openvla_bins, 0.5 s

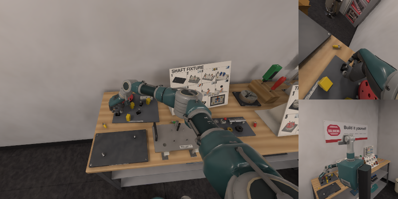R -201 77 775, 0 68 73, -100 6 -6, 13, tips 15 27 125, 15 67 126, 6 44 74, -10 40 65, -22 39 60. Base. Head -20 47. Camera 666, 0 -68 -73

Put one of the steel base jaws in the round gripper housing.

128 128 128 128 128 128 11 128 132 128 128 123 128 128 128 128 128 128 128 128 128 128 128 128 128 128 128
